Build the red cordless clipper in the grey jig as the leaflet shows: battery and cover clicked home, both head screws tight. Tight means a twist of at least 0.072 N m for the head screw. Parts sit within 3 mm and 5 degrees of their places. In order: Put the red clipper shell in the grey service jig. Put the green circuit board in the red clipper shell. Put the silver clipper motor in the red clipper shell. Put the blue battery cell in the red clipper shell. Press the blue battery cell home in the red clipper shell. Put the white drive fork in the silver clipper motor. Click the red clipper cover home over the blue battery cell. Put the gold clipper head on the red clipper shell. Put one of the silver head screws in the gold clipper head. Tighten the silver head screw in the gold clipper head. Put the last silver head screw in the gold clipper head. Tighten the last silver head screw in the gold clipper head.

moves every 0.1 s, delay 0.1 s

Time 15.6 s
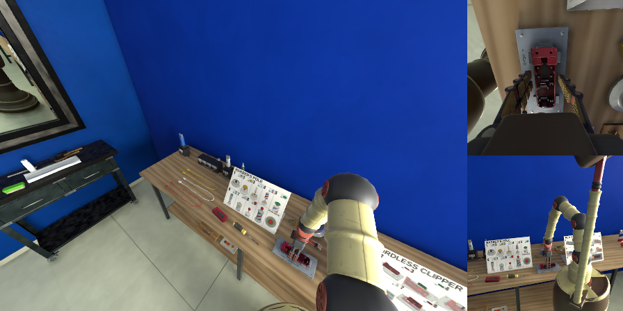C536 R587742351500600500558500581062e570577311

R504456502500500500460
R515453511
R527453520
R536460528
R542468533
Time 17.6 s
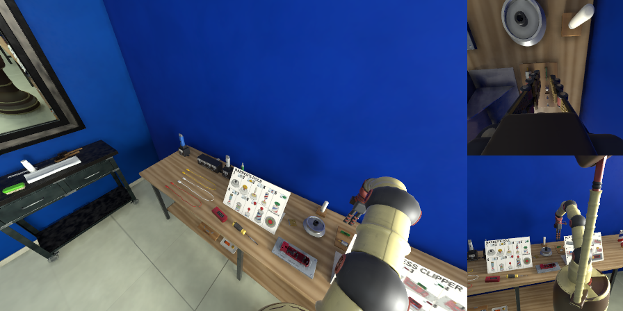C536 R673717381499600499561501580022e609595316

R504534495
R498526498
R498517499
R499508498
hold
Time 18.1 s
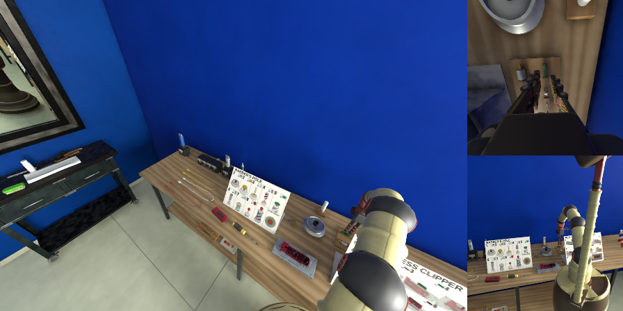C536 R677733378500600499561500580022e614606317

hold
R498498499
hold
hold
hold
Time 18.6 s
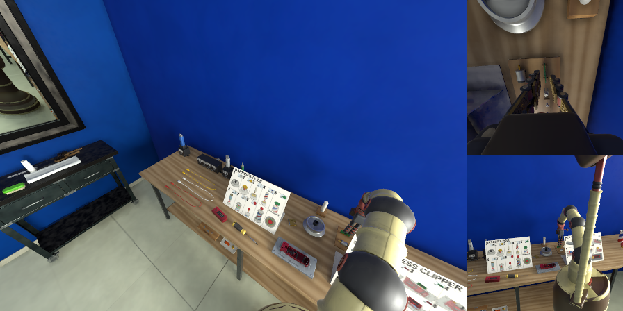C536 R677735378500600500561500580022e614606317

R499498499
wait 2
R498505499
R498511499500499500500
R498514499
R499511500501499500500
R498510499
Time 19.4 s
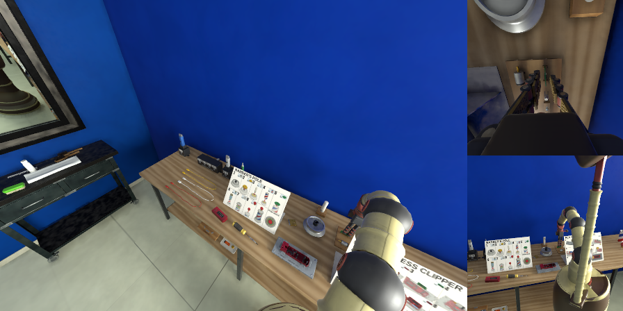C536 R676740379500600499560500580022e615610318

R499507499
R499503499
hold
hold
R499498498500500500478
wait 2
